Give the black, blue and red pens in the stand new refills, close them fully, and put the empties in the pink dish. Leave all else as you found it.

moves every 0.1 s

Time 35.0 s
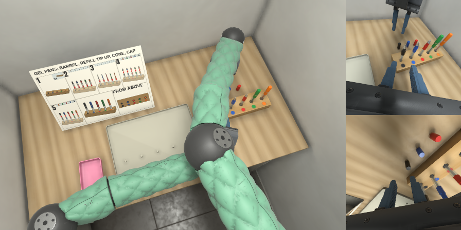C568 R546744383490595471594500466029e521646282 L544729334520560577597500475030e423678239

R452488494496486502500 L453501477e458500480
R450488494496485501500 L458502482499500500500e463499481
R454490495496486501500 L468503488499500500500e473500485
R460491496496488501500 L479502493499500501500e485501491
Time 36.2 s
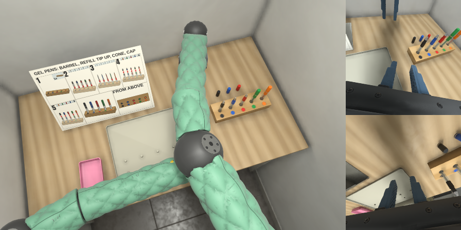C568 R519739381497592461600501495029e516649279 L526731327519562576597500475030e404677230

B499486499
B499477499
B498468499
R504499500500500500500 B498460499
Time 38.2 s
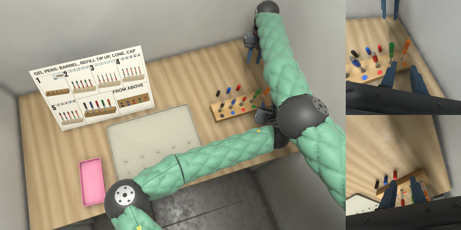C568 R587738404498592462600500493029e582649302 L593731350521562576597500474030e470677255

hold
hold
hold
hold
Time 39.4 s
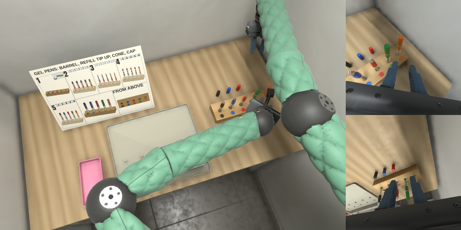C568 R587722407503593463600500509029e582642301 L590729349543570557580500440026e464660253

R502463503501490500500 L492495497495522504500
R503464503501490500500 L492495497495522505500
R504465503502490500500 L492495497496521505500
R504465502501490501500e515506509 L493495497496521505500e499522500
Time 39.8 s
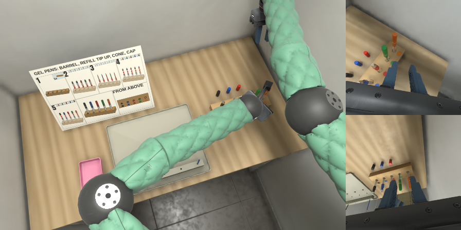C568 R589707409509594466597500524029e581635300 L587728349553577537557501418026e464646253

R505460501501489501500e517496508 L490495496496525506500e496546500
R507454502502486500500e517489508 L487496495496530507500
R510446502502485500500e517486507 L485495496497533508500
R512447500501484501500e518489508 L485495496498534510500
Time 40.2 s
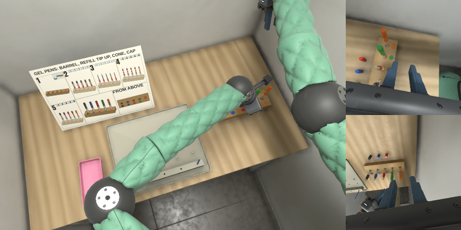C568 R592687410515594470590500544029e581626298 L581726348554584509516500401026e463658253

R513449500501484501500 L485496497499534511500
R512455500502486501500 L484497498500534510500
R508466499501489501500 L482499499502534510500e525504514
R505476499500493500500 L481498500503534510500e526497515
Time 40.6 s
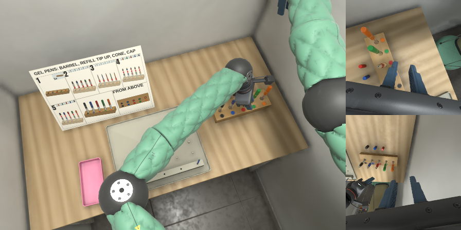C568 R596670411518595475580500560029e582616295 L574726348539591486466500406026e471659257

R503487498500496500500 L481498501504534510500
R501496498 L481500502505534509500
L480498504507534509500e521494511
L480500503508533508500e516493509
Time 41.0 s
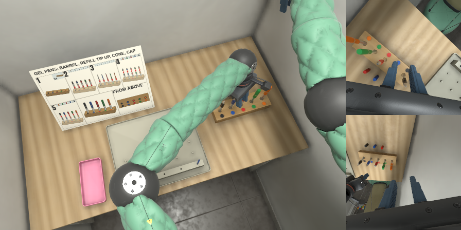C568 R597669411519595475579500562029e582615295 L566726350518596479425500434026e478655261

L481500504509533506500e511497506
L480501505509534505500e508499504
L481502506509534505500e506501503
L482503507510533504500e501501500
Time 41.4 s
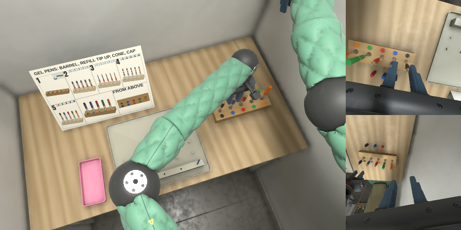C568 R597668411519595476579500562029e582614295 L558727352503599487402500478026e478651261

L484502507510531502500
L484503506509530500500
L487501505507523500500
L492502502505516500500
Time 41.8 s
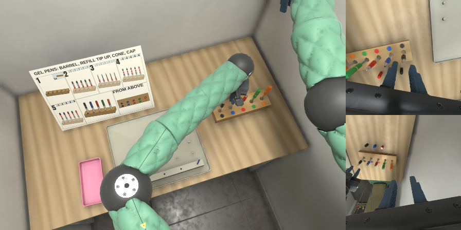C568 R597668411519595476579500562029e582615295 L552729356499600498402499518026e474651259

L496500501503508500500
L499499500501503499500
L500498499
hold
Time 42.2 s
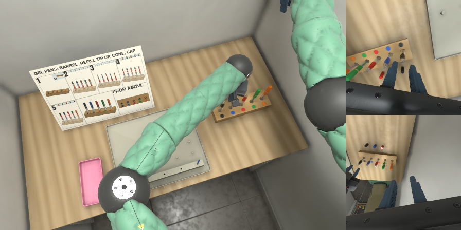C568 R597668411519595476579500562029e582615295 L551729356500600500403500523026e472652258

hold
L500503499e508505504
L501510499e509509505
L501517499
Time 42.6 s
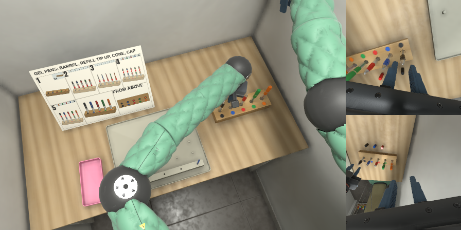C568 R597668411519595476579500562029e582615295 L551733356500600500403500522026e473651259

L500521499
L499522498
L500518498501499500474
L500510498
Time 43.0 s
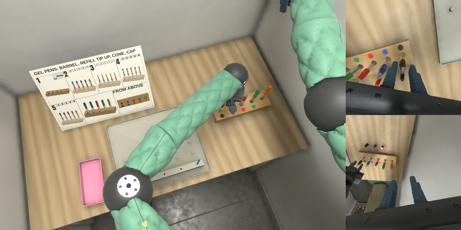C568 R597669411519595476579500562029e582615295 L551742356500600500402500522026e474657259

L500502499500500500500
hold
hold
L500498499500484500500e507504503
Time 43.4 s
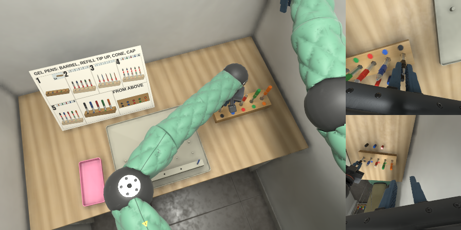C568 R597668411519595476579500562029e582615295 L551742356500600500402500519011e474658259

L500498499500461500500
L500498498500448500500e507506504
L499498498500444501500
L499498498500444501500e508504504
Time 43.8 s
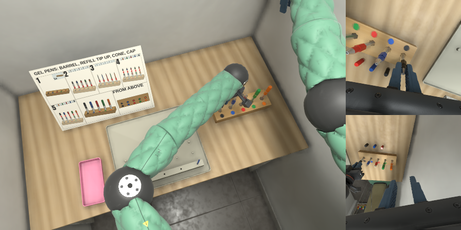C568 R597669411519595475579500562029e582616295 L552742356500600500415500447011e474657259

L499498499500444500500
L499498499500443500500e507503503
L499499498500444500500
L500498499500445501500e508506504
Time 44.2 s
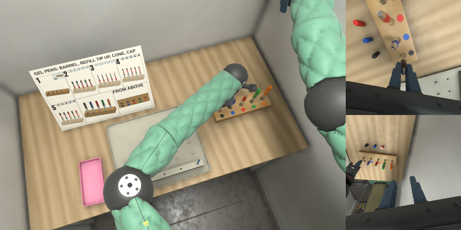C568 R597668411519595476579500562029e582614295 L551742356500600500483500401011e474656259

L500498499500444501500e508505504
L500498499500444500500
L499498498500444500500e507505504
L499498498500444500500
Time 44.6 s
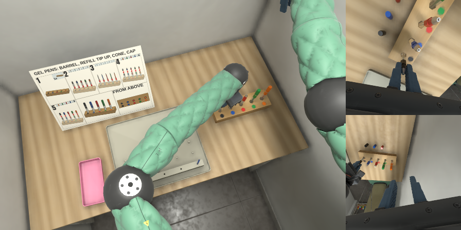C568 R597668411519595476579500562029e582615295 L551742356500600500562500422011e474655259

L500498498500444500500e508501505
L499499498500445500500
L499498499500445500500
L499498499500443500500e508504505
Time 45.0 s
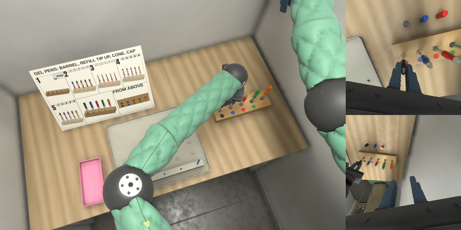C568 R597668411519595476579500562029e583616295 L551742356501600500600499492011e474654259

L500498499500445501500
L500498499500443501500e509504505
L500499498500445500500e506505505
L499498498500444500500
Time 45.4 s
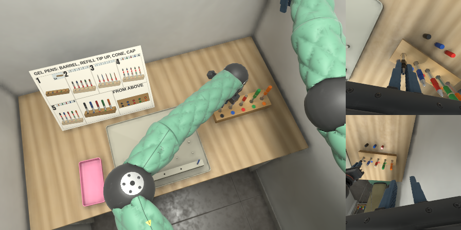C568 R597668411519595476579500562029e582615295 L552742356500600500572500569011e475652260

L499498498500443500500e507504504
L499498499500445500500
L500498499500445500500e509501504
L500499498500461501500
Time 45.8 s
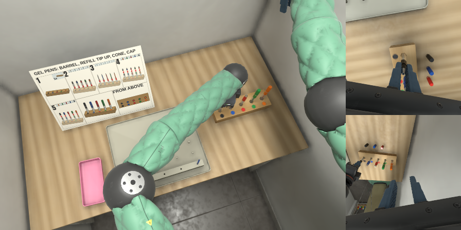C568 R597669411519595476579500562029e582614295 L552742356501600500501500600011e475650260

L499498499500483501500
L499498499500496500500
hold
hold
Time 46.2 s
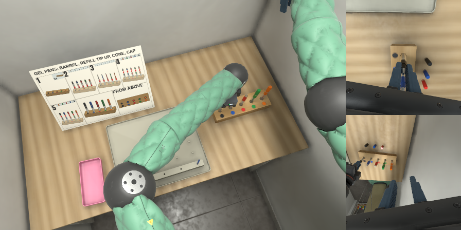C568 R597668411519595476579500562029e582615295 L552742356500600500493500600011e476649260

L499498498501500500514
L499498498501500500511
hold
hold
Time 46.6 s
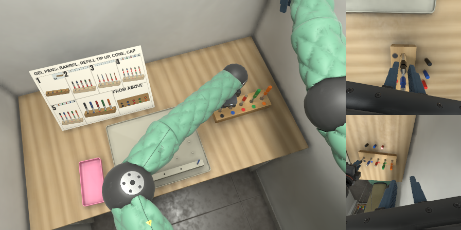C568 R597668411519595476579500562029e582615295 L551742356501600500493500600022e475649260

L501498499500501501500
L500498499500517501500
L500498499500539500500e506514504
L499499499500552500500
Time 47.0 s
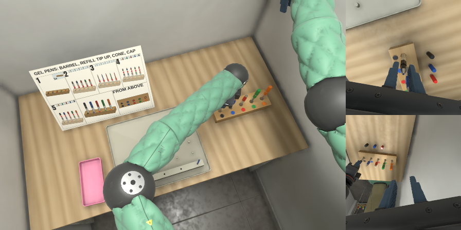C568 R597668411519595476579500562029e582614295 L551741356500600500531500595022e475650260

Re516514514 L500499498500555500500e505513503
L500499498500555500500
L500498499500556500500e505513503
L500499498500556500500
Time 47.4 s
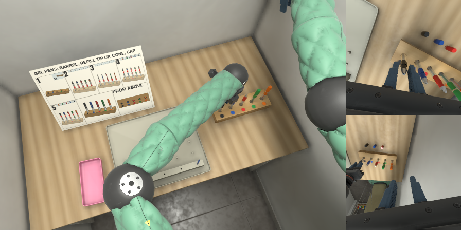C568 R597668411519595476579500562029e582614295 L551742356500600500591500541022e475652260

L500498498500556500500e506510504
L500498499500555500500
L500497499500556500500e507512504
L499499498500557500500
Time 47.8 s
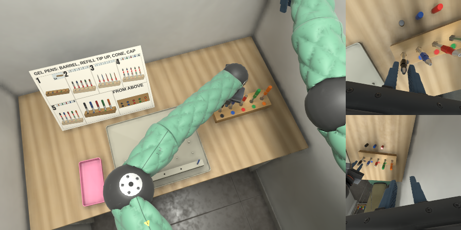C568 R597668411519595476579500562029e582615295 L552742356500600500592500461022e474654259

L499498499500556500500e506511503
L500499499500556500500
L500498499501556500500e507508504
L500498498501556500500
